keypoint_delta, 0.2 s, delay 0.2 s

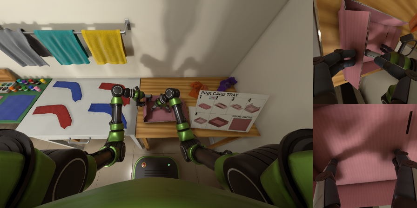R 35 754 418, 1 100 1, 100 -1 1, 126, tips 0 -75 145, 12 74 147, -12 74 146. L -68 660 433, 50 87 6, 86 -50 11, 39, tips 0 29 129, 12 -28 131, -12 -27 130. Base. Head 0 57. Camera 770, 0 84 54, 100 0 0

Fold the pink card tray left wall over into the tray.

R498510499504502499504497498t500499499i500498501m500499501 L473500499497502500505498501t500500500i500500500m500502500 B500500500
